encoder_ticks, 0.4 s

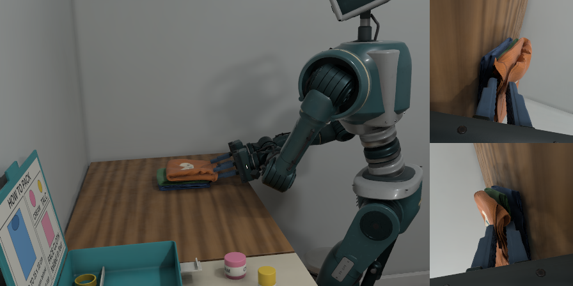R joints 27 29 -51 85 30 -9 -81, 579 -58 50, 75 60 -27, -21 -16 -96, 15. L joints 29 -1 -70 75 -47 -92 3, 517 24 49, 86 43 -27, 25 11 96, 15. Torso joints 427. Base. Camera -339 1463 579, 50 -83 -24, -86 -51 -3
2354,2373,1465,3012,2388,1949,1132,15,2382,2032,1256,2900,1510,1003,2078,15,427,0,0,2048

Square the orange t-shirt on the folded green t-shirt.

2353,2381,1463,3017,2390,1952,1134,6,2381,2027,1254,2894,1508,1002,2080,5,427,0,0,2048
